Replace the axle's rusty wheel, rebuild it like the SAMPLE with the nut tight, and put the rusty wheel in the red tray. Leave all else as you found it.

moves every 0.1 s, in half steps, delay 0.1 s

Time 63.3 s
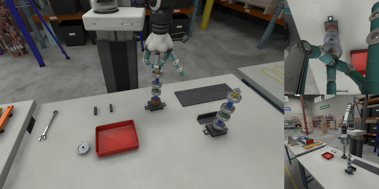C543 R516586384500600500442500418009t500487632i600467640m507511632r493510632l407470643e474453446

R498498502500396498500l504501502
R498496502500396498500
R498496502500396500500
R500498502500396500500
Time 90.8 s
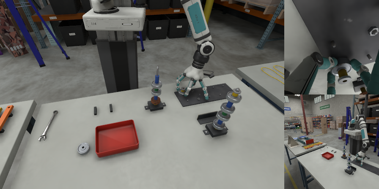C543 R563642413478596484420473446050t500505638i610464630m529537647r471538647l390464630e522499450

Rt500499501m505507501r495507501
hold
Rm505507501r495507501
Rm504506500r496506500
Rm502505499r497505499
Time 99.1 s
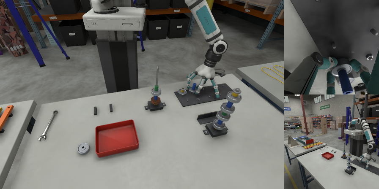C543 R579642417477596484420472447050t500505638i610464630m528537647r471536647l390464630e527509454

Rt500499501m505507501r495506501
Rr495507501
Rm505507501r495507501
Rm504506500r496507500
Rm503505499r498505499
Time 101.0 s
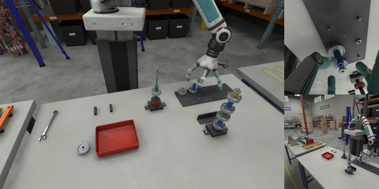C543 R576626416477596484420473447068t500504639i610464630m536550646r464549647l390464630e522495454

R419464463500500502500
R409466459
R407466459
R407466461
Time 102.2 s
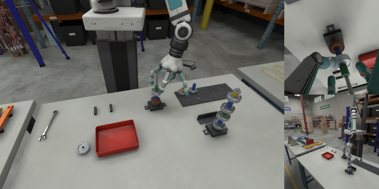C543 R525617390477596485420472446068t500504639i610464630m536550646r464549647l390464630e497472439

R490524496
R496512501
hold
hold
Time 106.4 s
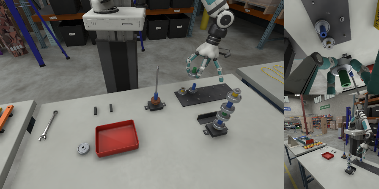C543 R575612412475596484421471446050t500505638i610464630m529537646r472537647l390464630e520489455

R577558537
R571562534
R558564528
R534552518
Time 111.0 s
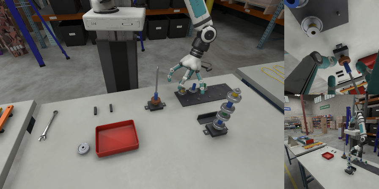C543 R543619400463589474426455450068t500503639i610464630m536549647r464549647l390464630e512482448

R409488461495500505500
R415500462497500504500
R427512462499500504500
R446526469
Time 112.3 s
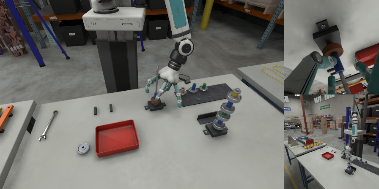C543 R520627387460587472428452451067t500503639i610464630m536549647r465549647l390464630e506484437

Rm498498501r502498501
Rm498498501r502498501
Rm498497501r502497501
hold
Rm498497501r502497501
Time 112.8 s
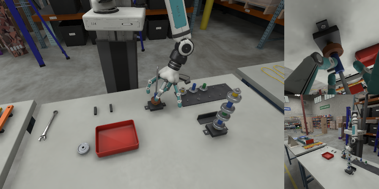C543 R520627387460587472428452451060t500505638i610464630m532544648r468544648l390464630e506484437

Rm498496501r502497501
Rm497496501r502496501
Rm497496500r503496500
Rm497495500r503495500
Rm497495500r503495500
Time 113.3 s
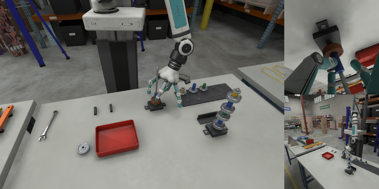C543 R520627387460587472428452451052t500505638i610464630m528539649r471540649l390464630e506484437

Rm497496500r503496500
Rm497496500r503496500
Rm497496500r503496500
Rm497496500r503496500
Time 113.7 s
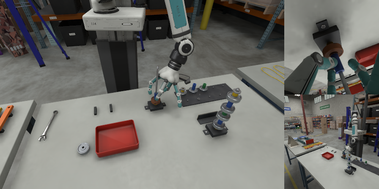C543 R520627387460587472428452451045t500505638i610464630m525534649r474535649l390464630e506484437

Rm497496500r503496500
Rm497496499r503496499
Rm496496499r503496499
Rm497496499r503496499
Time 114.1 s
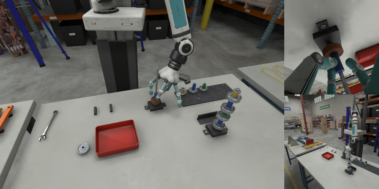C543 R520627387460587472428452451037t500505638i610464630m522530648r478530648l390464630e506484437

Rm497496500r503496500
Rm497496499
Rm497496499r503497500
Rm497496499r503496499
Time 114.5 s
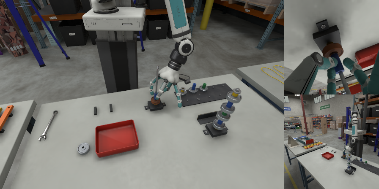C543 R520627387460587472428452451030t500505638i610464630m518525648r481527648l390464630e506484437

Rm497496499r503496499
Rm497496499r503496499
Rm498497499r503496499
Rr503496499
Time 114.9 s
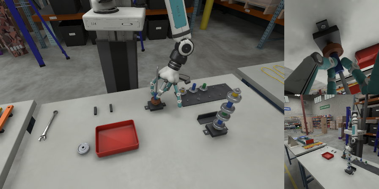C543 R520627387460587472428452451023t500505638i610464630m516521647r484522647l390464630e506484437

Rm498497499
Rm498497500r502497499
Rr503496499
Rm497498500
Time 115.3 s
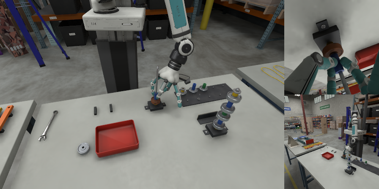C543 R520627387460587472428452451021t500505638i610464630m515520647r485520647l390464630e506484437

Rm496498499
Rm495499499r503498499
Rm494499498r503499499
hold
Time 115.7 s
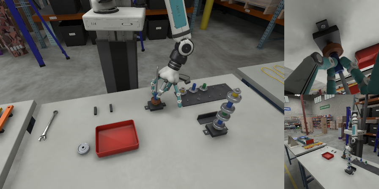C543 R520627387460587472428452451020t500505638i610464630m515520647r485519647l390464630e506484437

hold
R498486502
R496470501
R496444501
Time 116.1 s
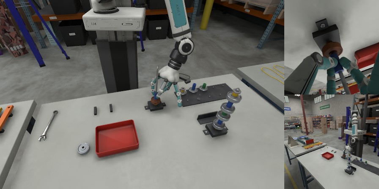C543 R520624387460587472428452451019t500505638i610464630m514520647r485519647l390464630e505482438

R498422502
R498412502
R498410502
R498408502
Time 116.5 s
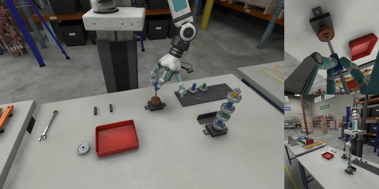C543 R520607387461588472428452451019t500505638i610464630m514519647r485518647l390464630e498469443

R498408502
R498408502
R498408502
R498412502
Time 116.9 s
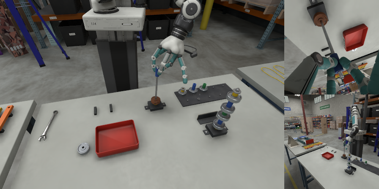C543 R520587387461588472428452451019t500505638i610464630m514519647r485518647l390464630e489459450

R498418502
R504440503
R512470504
R526510504
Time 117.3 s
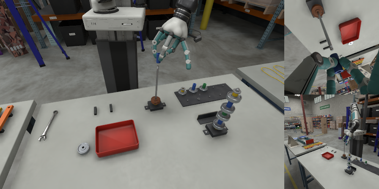C543 R521574388460588472428452451019t500505638i610464630m514520647r485518647l390464630e485454455

R539546508
R551570510
R557580511
R561584514
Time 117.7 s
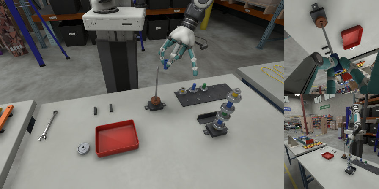C543 R532588389460587473428451451019t500505638i610464630m514520647r485518647l390464630e496463450

R561584514
R561582512
R561582512
R563584514
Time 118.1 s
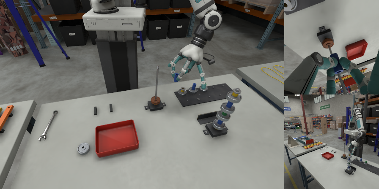C543 R546607391459587473428451451019t500505638i610464630m514520647r485518647l390464630e510479447

R563584514
R559580514
R555574513500500498500
R543558509
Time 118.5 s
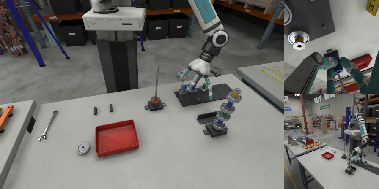C543 R559625394459587473428451451019t500505638i610464630m514520647r485518647l390464630e520499446

R527538506
R513516504
hold
R498498502
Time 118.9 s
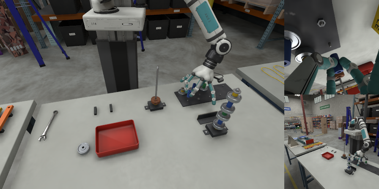C543 R564630395460588473428452451019t500505638i610464630m514520647r485518647l390464630e522505447

hold
hold
R500504500
R500512500502500500500
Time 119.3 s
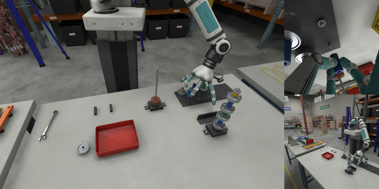C543 R564631395460588473427452451019t500505638i610464630m514520647r485518647l390464630e522506446

R500522502504500503500
R500528502
R500526502
R500518502
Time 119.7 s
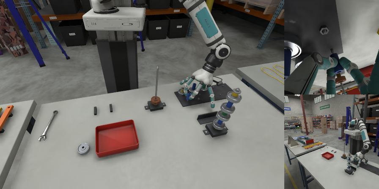C543 R564637395459587474428452450019t500505638i610464630m514520647r485518647l390464630e523512446

R500514502
R500512502
R498508502
hold
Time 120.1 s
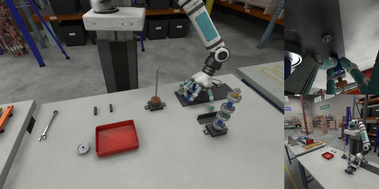C543 R564640395459588474428452450019t500505638i610464630m514520647r485518647l390464630e524514446

hold
Rt500499501m502503500r498503500
hold
hold
Rm502503499r498503499
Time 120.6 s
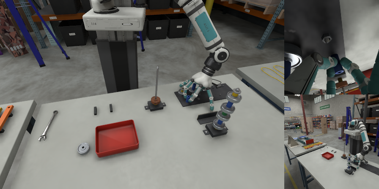C543 R564640395459588474428452450023t500504639i610464630m516522647r483521647l390464630e524514445

Rt500499500m502503500r498503500
Rm503503500r498504500
Rm503504501r498505501
Rm503504501r498505501
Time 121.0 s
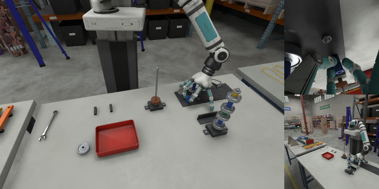C543 R564640395459588474428452450028t500503639i610464630m518525647r481524647l390464630e524514445

Rm503504501r498505501
Rm503504501r497505501
Rm503504500
Rm503504500r497504500
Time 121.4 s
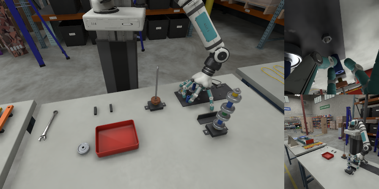C543 R564640395459588474428452450035t500503639i610464630m521530648r478530648l390464630e524514445

R500494502m503504500r497504500
R502484502m504505500r497505500
R501472504m504505500r497505500
R499460506m504505500r496505500
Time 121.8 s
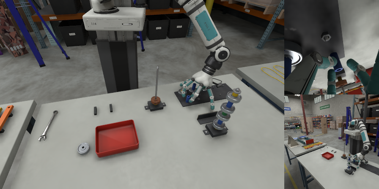C543 R564637395459588474428452450043t500503639i610464630m525535648r475535648l390464630e524512446

R493454505502500498500m504505500r496505500
R469464503505500495500m504505500r496505500
R441476503506500491500m504505500r496505500
R416480503506500487500m504505500r496505500
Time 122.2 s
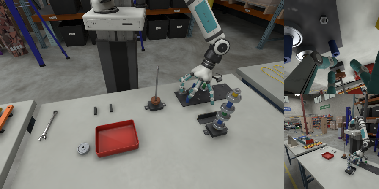C543 R558630396463590477426456449052t500503639i610464630m529540648r471540648l390464630e520500445

R405478501508502485500m504505500r496505500
R398478502509502483500m503505499r497505499
R399482500508500485500m503505499r497505499
R409496489506500489500m503505499r497505499
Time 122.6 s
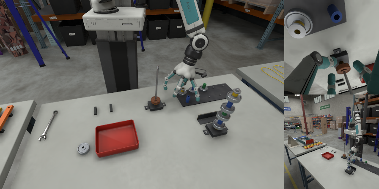C543 R537626396474595482422468447061t500503639i610464630m533546647r467546647l390464630e507482441

R425512478503500494500r497504499
R443526475502500498500
R461534477
R478532486m501501500
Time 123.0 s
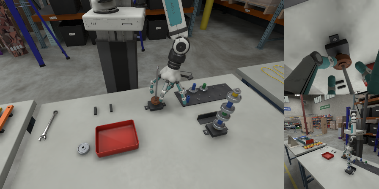C543 R525631390477596484421472446067t500503639i610464630m535549646r464549646l390464630e502482434

R490524496
R496512501
hold
hold
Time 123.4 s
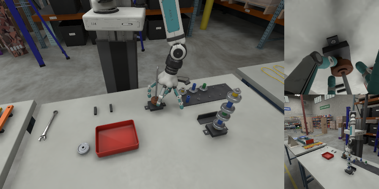C543 R523635390477596484421472446068t500503639i610464630m536549646r464550646l390464630e503485433

hold
Rt500502499m495493500r504494500
hold
Rr504494500
Rm496494500r504495500
Rm496495500r504495500
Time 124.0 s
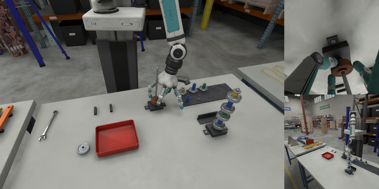C543 R523635390477596484421472446059t500505638i610464630m531543647r468544646l390464630e503485433

Rm496495500r504495500
Rm496495500r503495500
Rm495495500r504496500
Rm494495499r504496500
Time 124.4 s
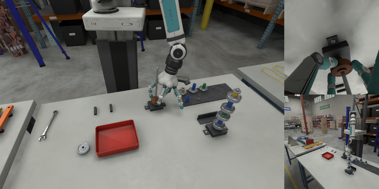C543 R523635390477596484421472446053t500505638i610464630m530539647r470540646l390464630e503485433

Rm493496499r505497500
Rm491496498r506497500
Rm490496498r507497499
R500496502r509497499
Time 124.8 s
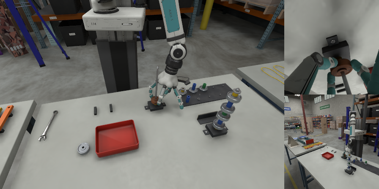C543 R523635390476596484421472446052t500505638i610464630m529538647r471539647l390464630e503485433

R498484502
R496466501
R496440501
R498420502m492498499
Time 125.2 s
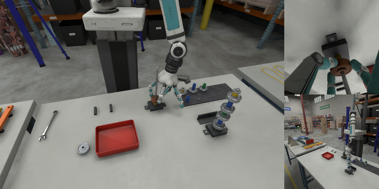C543 R523630389477596484421472446051t500505638i610464630m529537647r471538647l390464630e500479435

R498410502
R498410502
R498408502
R500408502
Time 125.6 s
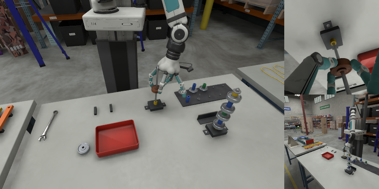C543 R523611389477596484421472446051t500505638i610464630m529537647r471538647l390464630e493466442

R500410502r508498499
R498410502
R498408502
R498410502
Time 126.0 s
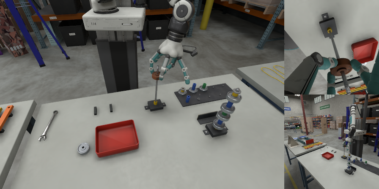C543 R523591389477596484421472446051t500505638i610464630m529537647r471538647l390464630e485456449

R496422499500504502500
R493438495500506502500
R482472483500506500500
R469506469500506500500
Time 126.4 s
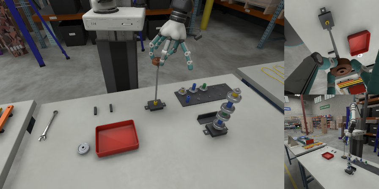C543 R522576388476596484419471448051t500505638i610464630m529537647r471538647l390464630e480452453

R455534452500508500500
R445548438500510500500
R438554433500510500500
R436552433498510500500
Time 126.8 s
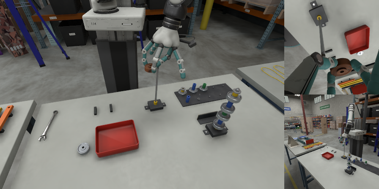C543 R512585377475596487416472453051t500505638i610464630m529537647r471538647l390464630e479457443

R438552435498512500500
R438552435498512502500
R438552435498510502500
R438552435498510500500
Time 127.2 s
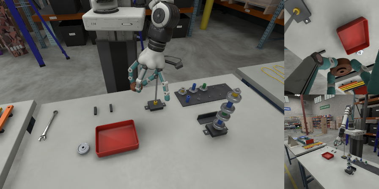C543 R499597362474596489413471461051t500505638i610464630m529537647r471538647l390464630e478466430

R438552433498510500500
R438552433498510500500
R438552435500510500500
R439552437500510500500
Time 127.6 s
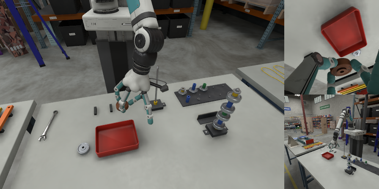C543 R485609347473596491410472468051t500505638i610464630m529537647r471538647l390464630e473478418

R446556443498510500500
R457558454498510500500
R474548473498508502500
R489534490
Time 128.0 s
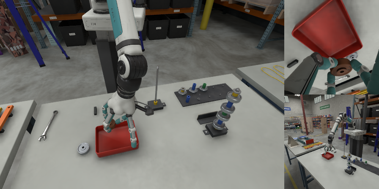C543 R475622335473596493407472475051t500505638i610464630m529537647r471538647l390464630e470491409

R498516500
hold
hold
hold
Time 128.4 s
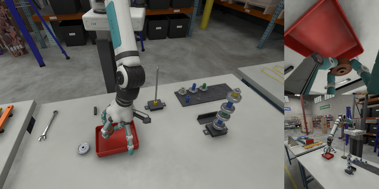C543 R474625335472596493407471476051t500505638i610464630m529537647r471538647l390464630e470493408

hold
R497508504500500498500
R497522506
R497540506
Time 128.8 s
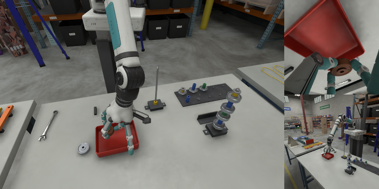C543 R474628335473596493407472476051t500505638i610464630m529537647r471538647l390464630e470494408

R499554504500500498500
R499556504
R498546502
R498530502
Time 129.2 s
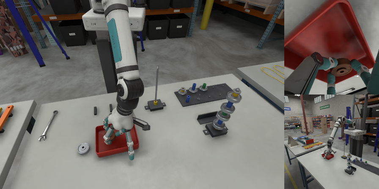C543 R474640335473596494407473476051t500505638i610464630m529537647r471538647l390464630e471503405

R498518502
R498506502
hold
R500498502
